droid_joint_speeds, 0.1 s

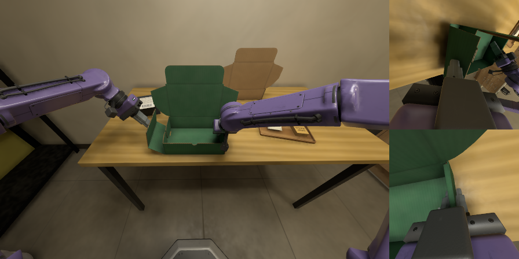R joints 148 18 32 110 -64 -45 84, 566 -132 28, 53 -1 -85, -2 -100 1, 13. L joints 138 42 40 85 3 -83 39, 549 187 101, -2 -57 -82, -1 -82 57, 0. Torso joints 494. Base. Head -1 43. Camera 132 -1 455, 73 -1 -68, -2 -100 0

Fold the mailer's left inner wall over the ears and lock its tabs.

[-0.01, -0.01, 0.01, -0.02, 0.01, -0.01, 0.00, 0.95, -0.27, 0.32, 0.00, 0.13, -0.01, 0.28, -0.43, 1.00, 0.000, 0.000, 0.000, 0.00, 0.00, 0.00]
